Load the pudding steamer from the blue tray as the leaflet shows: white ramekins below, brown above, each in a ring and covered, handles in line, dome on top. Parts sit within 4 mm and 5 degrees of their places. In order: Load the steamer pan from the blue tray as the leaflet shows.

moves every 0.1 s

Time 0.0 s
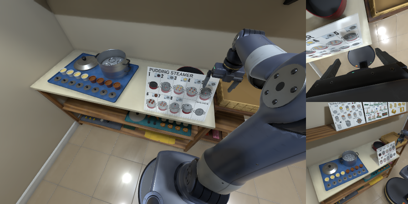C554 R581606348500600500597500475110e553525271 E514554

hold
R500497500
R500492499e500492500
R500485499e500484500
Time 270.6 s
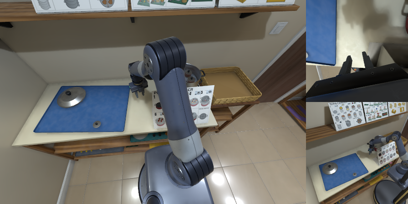C554 R477657376501600500588499547034e509545319 E494554

R453516480500493501500
R453516479500493501500
R452516479500493501500
R453516480500494501500
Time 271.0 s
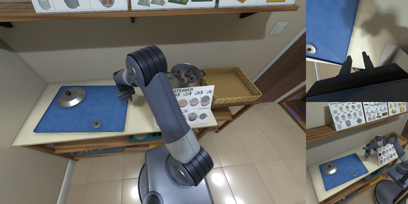C554 R455665367500600500583500556034e497550317 E494554

R453517479500493500500
R453516479500493500500
R453516479500493501500
R453516479500493501500
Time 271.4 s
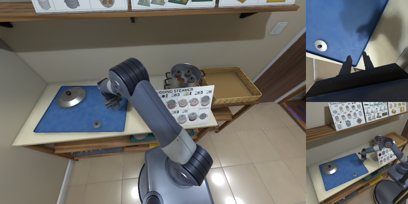C554 R434672358501600500577500564034e484559315 E494554

R454516480500494501500
R453516480500494501500
R453516480500493501500
R453516479500493501500
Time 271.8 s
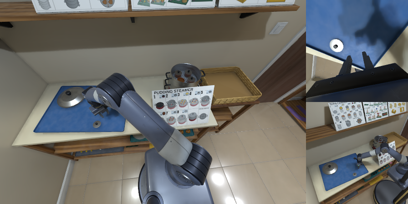C554 R413680350500600500570500572034e472570312 E494554

R454516480500493501500
R461514483500494500500
R468511485500495500500
R478507490500497501500
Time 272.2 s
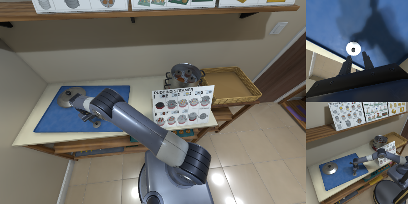C554 R397686343501600500564500577034e462584308 E494554

R487504494500498501500
R495501497
hold
R501499500
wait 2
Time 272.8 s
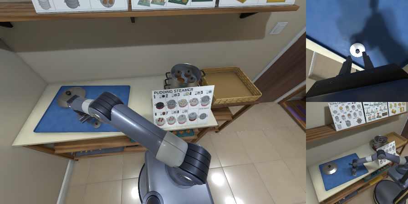C554 R395687342500600500563500578034e460587307 E494554

R501502500
R501507500
R502514500
R502518500
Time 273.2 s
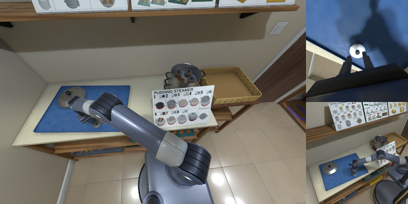C554 R395690342500600500563500578034e460589307 E494554

R501519500
R501516499
R501511499
R501506499
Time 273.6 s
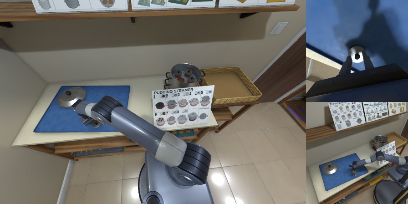C554 R395697342500600500563500578034e459594308 E494554

R501503500
hold
hold
R501499499501500500466
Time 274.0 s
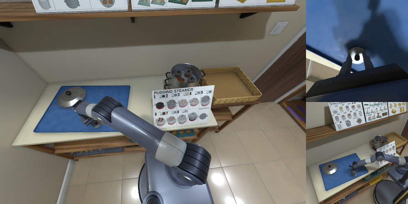C554 R395698342500600500563500578034e459595308 E494554

hold
hold
hold
hold
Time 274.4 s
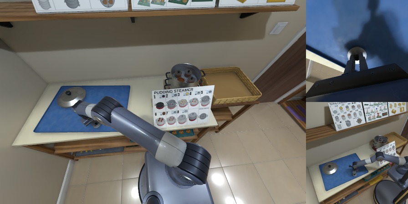C554 R395698342500600500563500578014e458595308 E494554

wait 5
R502499500
hold
hold
hold
R501494500
